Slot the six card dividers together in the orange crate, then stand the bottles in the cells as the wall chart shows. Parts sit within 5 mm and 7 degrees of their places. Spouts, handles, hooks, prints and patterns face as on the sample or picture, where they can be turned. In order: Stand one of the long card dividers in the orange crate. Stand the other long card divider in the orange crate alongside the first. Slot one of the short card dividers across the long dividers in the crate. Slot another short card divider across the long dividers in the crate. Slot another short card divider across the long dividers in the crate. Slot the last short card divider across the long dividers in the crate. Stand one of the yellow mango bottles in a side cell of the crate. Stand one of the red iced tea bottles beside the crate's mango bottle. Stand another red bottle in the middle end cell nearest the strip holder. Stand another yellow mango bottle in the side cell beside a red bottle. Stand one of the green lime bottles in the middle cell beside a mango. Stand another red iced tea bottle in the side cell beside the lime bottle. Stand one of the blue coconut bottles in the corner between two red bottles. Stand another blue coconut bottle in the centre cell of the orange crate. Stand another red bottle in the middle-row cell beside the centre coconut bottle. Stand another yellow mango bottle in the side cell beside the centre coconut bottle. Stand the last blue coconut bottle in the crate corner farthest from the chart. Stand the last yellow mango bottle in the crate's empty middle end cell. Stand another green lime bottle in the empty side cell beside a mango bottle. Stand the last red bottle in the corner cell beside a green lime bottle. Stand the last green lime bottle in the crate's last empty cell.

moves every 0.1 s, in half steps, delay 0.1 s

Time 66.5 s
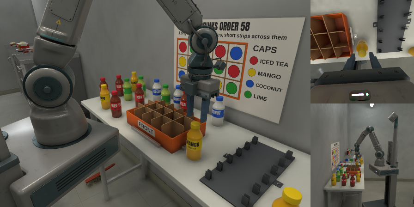C524 R531573386499600500563500422043e468453388

R500532500
R500534500
R500528500
R500522500
R498514499
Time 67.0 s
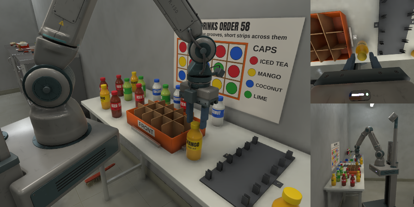C524 R531580386500600500564500423043e473455389

hold
hold
R500500500
R500500500498500499481
hold
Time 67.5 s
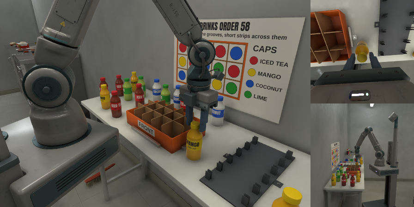C524 R531582386500600500564500423037e473455389

R500500500500500500500
R500500500
R500486500
R500462500
R499428502
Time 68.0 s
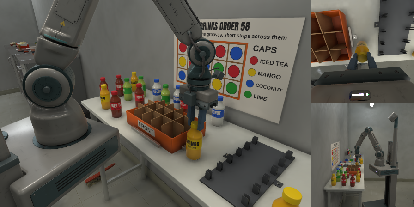C524 R531579386500600500564500423028e471454389

R496402505
R486390516
R469394533
R449412554
R436434573
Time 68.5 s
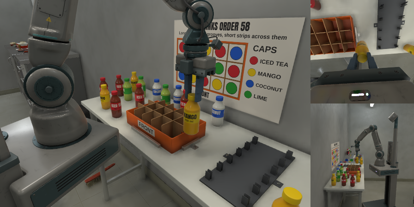C524 R525554392501600500564499423028e451447385

R426454582
R422468587
R420478588
R419484590
R419488590
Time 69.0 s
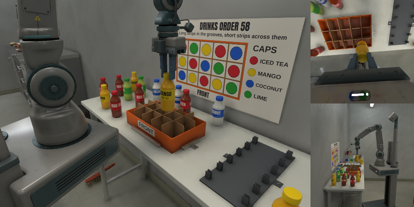C524 R506546414501600500564499423028e436444381

R421492591
R424508588
R429530581
R444548563
R468554537
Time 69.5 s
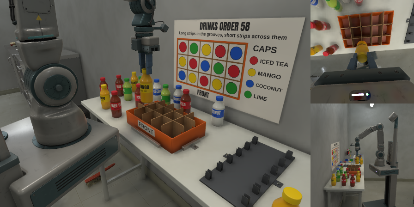C524 R487550434500600500564499423028e433444383

R486544514
hold
hold
hold
hold
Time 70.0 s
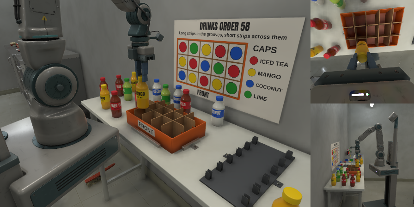C524 R486556436500600500564500423028e436444386

R502518501
R504538501
R504556501
R502562501
R498566499
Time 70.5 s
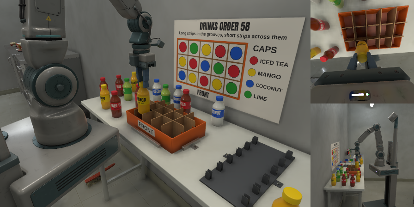C524 R486566436500600500564500423028e441445391

R500564500
R500556500
R500548500
R500536500
R501526498500500500515
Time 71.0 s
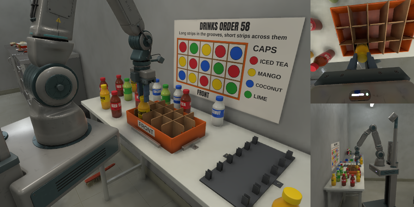C524 R486579436500600500564500423028e450448399

hold
hold
R500500500
hold
hold
